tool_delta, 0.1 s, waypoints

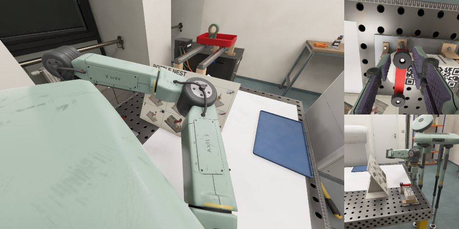R -282 366 344, 0 100 0, -89 0 46, 36. Base. Head 52 41. Camera 494, 0 66 75, 100 0 0

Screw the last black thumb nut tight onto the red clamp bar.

R500500500500500443500 B499500500 E499500
